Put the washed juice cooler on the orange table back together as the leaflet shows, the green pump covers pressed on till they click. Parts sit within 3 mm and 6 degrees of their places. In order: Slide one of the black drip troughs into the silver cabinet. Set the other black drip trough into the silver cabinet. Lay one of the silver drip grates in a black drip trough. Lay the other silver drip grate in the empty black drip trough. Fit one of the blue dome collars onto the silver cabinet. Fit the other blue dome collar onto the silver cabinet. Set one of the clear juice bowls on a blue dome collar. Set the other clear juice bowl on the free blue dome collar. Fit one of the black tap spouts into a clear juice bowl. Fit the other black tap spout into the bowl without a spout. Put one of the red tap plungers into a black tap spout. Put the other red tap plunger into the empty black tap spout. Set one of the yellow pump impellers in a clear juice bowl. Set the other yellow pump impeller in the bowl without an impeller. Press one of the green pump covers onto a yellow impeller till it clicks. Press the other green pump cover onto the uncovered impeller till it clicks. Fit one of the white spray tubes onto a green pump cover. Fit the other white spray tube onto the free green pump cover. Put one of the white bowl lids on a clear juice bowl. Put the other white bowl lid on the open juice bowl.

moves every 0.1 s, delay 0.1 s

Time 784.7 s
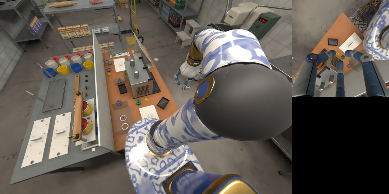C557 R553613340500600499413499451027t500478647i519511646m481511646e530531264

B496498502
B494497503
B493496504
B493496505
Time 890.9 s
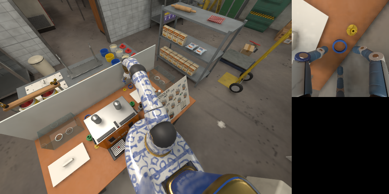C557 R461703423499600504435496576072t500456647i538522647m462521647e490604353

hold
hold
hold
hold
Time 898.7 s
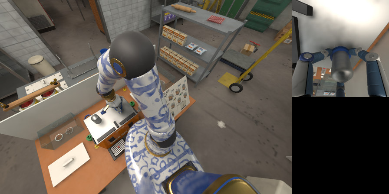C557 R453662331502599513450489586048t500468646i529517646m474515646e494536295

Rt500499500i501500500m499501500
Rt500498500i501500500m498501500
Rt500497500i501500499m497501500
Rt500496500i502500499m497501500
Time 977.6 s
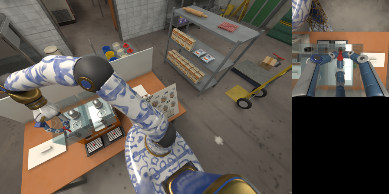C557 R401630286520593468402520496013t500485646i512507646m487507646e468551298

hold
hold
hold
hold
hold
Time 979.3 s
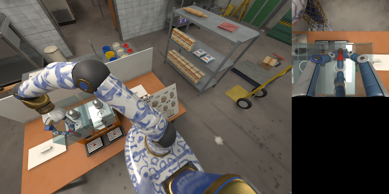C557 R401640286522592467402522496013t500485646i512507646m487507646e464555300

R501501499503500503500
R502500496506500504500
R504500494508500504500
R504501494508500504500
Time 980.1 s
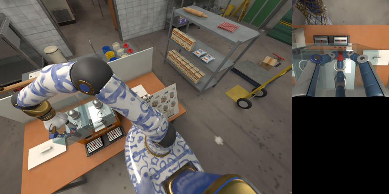C557 R402644284514597480401514498013t500485646i512507646m487507646e468549294

R501511499
R501510499t499509495
R501506500501500500500
hold
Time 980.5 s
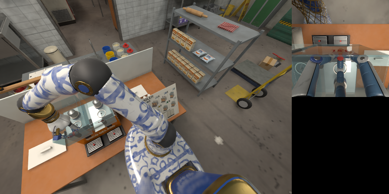C557 R403648284514597481401513498013t500486646i512507646m487508646e467550294

hold
hold
Rt499506497i493495496m508496496
Rt500502499i498498499m503499499
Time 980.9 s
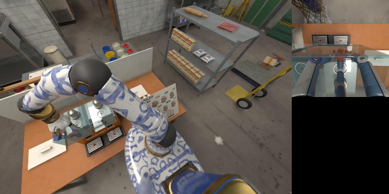C557 R403648284513597482401513499013t500486646i512507646m487508646e467550294

Rt500499500i501500500m499500500
Rt500499500i501501500m499501500
Rt500498500i501501500m498501500
Rt500498500i502501500m498501500
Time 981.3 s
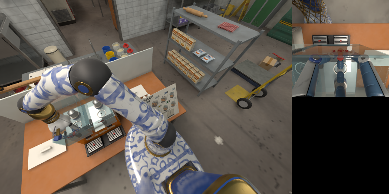C557 R403648284513597482401513499017t500484646i514508647m486509646e467550294

Rt500497500i502502500m497501500
Ri503502500m498501500
Rt500498500m498501500
Ri502501500
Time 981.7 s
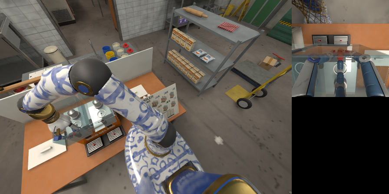C557 R403648284513597482401513498023t500480646i517510647m483510646e467550294

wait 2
R500488500t500498501i502501500m498501501
R500476500
R501467500t500498500
R503462502500501500500
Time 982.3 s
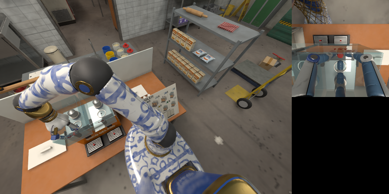C557 R403643284513597482401513499027t500479647i519511647m481511647e469549293

R513460512500503500500
R525461522500504500500
R536470529499504500500
R544480532500503499500
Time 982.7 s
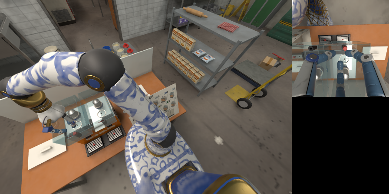C557 R408626289512598481401512502029t500478647i520512647m481511647e479542292

R548488532500503499500
R550493531500503499500
R551498531500503499500
R551501530500503499500
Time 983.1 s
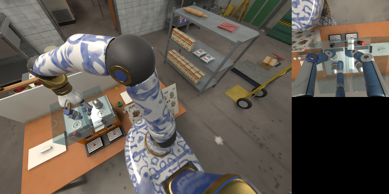C557 R429620302510597480401512508029t500478646i520512647m481511647e495534289

R550507530500503499500
R548514532501503499500
R543522535501504499500
R538528536500504499500
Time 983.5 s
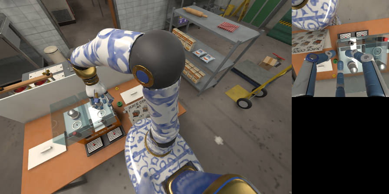C557 R450623316509597479401511512029t500478646i520512647m481511647e507531285

R532534538500504499500
R526538539501504499500
R522540538501504499500
R520542538501504500500
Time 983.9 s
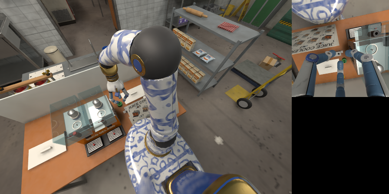C557 R465637331508597478402512519029t500478646i520512647m481511647e505533293

R519543537501503500500
R519545536501503500500e485518538
R519546535501504500500
R519546533501504500500
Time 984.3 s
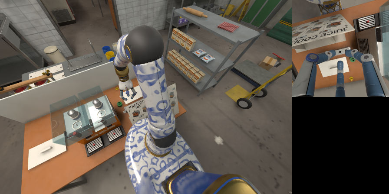C557 R473656347507597477404512524029t500478646i520512647m481511647e499540310

R520547531501503500500
R520548529502503500500
R520548527502503500500
R520545524501503500500
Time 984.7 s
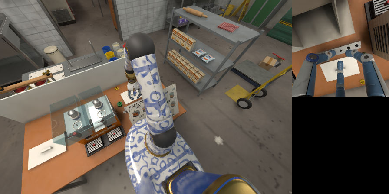C557 R482676361506597477405512529029t500478646i520512647m481511647e496552328

R516535517501503500500
R511524511
R506512505
R502504502
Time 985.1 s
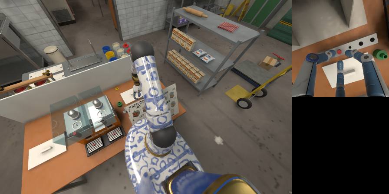C557 R489692369505597476406513532029t500478646i520512647m481511647e498564339

hold
hold
R500509500
R500519500500500501500
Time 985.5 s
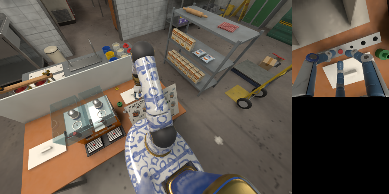C557 R489693369505597477406512532029t500478646i520512647m481511647e498564340

R500523500
R500522500
R500518499
R500512500
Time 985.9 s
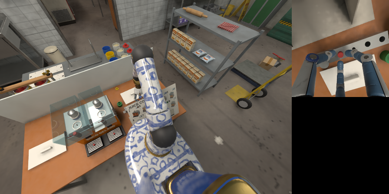C557 R489702369504597477406512532029t500478646i520512647m481511647e497571344

R500506500
hold
Rm499501500
Rm498501500
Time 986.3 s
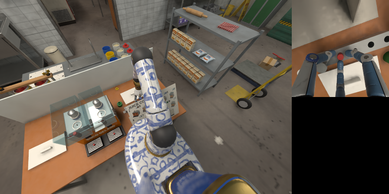C557 R489705369504597478406511532028t500478646i520512647m482510646e497573345

Rt500503500i497498500m502499501
Rt500505500i495497500m503499501
Rm503498501
Rt500505500i495497499m504498500
Rt500505500i495497500m504498500
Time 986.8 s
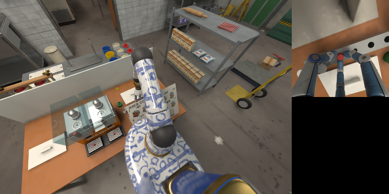C557 R489705369504597477406511532019t500482646i515509647m485509646e497573345

Rt500505500m504498500
Rt500501499i498498499m502499499
Rt500504497i493496495m506496496
Rt500508495i489494493m510494494
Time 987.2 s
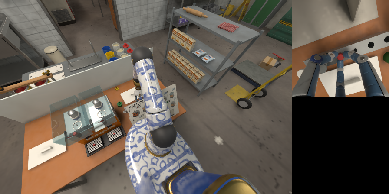C557 R489705369504597477406511532015t500484647i513508647m487508647e497573345

hold
R500498500
R500489500i491494495
R500478500
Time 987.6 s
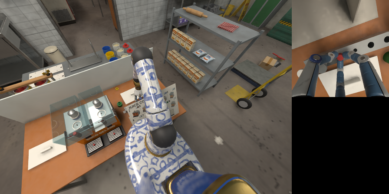C557 R489705369504597477406511532013t500485646i512508646m487507646e497573345

R500472500
R500468499
R495461495499499499500
R490455489499498499500
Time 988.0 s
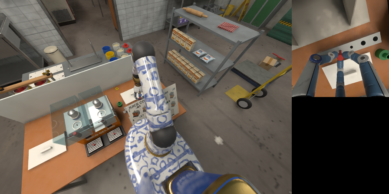C557 R489691369504597478406511532013t500485646i512507646m487507646e498564340

R487450485499497499500
R486448484498496499500
R485448483498496499500
R485449482497496499500
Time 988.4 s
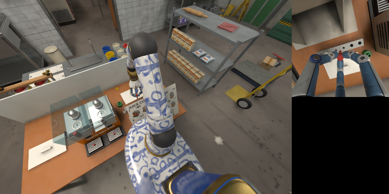C557 R483669362506597477405513527013t500485646i512507646m487507646e499551327

R484449481497496499500
R483449480498497499500
R481450479498496499500
R480451477497496499500
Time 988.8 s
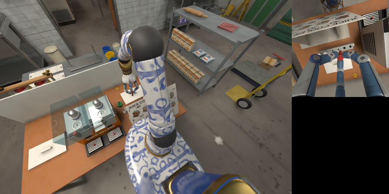C557 R476647354509597476404514522013t500485646i512507646m487507646e501540312

R479452476497496499500
R478454474497496499500
R476457471497496499500
R473461468496496499500
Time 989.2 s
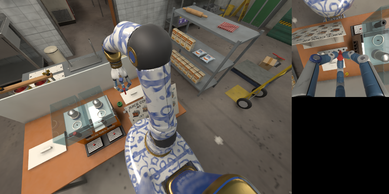C557 R467626343512596474403516516013t500485646i512507646m487507646e503535300

R470468465496496499500
R467475462497495500500
R465486459497495500500
R464497457497496499500
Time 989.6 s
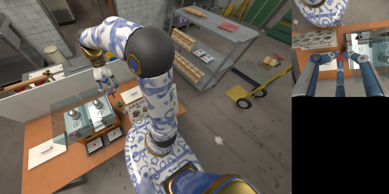C557 R453613327515595472402518508013t500485646i512507646m487507646e503533293

R464509458497496499500
R467520461497496500500
R474531469497496500500
R481539478497496500500
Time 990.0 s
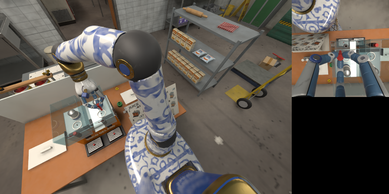C557 R439619310518593470402520501013t500485646i512507646m487507646e497534293

R490535489
R496527496498499501500
R500514499499499501500
R500504500
